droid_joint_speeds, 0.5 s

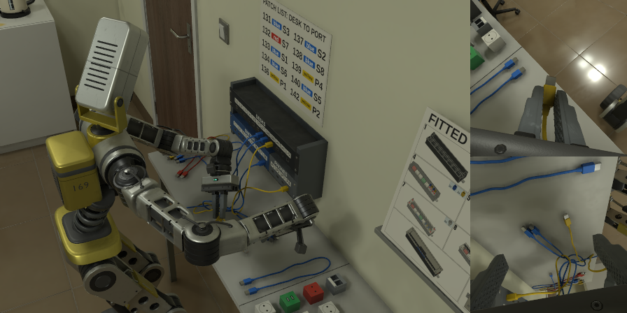R joints 102 80 -105 87 124 -83 -85, 413 -389 185, 2 53 -85, -100 3 0, 100. L joints 53 -5 -63 88 79 -78 110, 303 -210 158, -35 -63 -70, -59 72 -36, 14. Torso joints 376. Base. Camera -209 -1341 1245, 37 73 -57, 89 -45 0

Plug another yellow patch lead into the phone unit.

[0.00, 0.00, 0.00, 0.00, 0.00, 0.00, 0.00, 0.09, 0.17, 0.00, 0.21, -0.14, 0.39, -0.27, -0.96, 1.00, 0.000, 0.000, 0.000, 0.000]
